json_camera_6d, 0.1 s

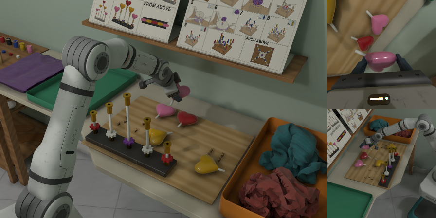R 47 -78 1382, 31 28 91, -32 -87 38, 82. Base. Camera 1685, 2 -82 -57
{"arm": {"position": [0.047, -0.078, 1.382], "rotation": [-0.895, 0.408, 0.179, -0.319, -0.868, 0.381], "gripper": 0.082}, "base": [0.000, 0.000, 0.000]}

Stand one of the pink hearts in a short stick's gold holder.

{"arm": {"position": [0.004, -0.108, 1.370], "rotation": [-0.879, 0.409, 0.245, -0.349, -0.902, 0.256], "gripper": 0.072}, "base": [0.000, 0.000, 0.000]}
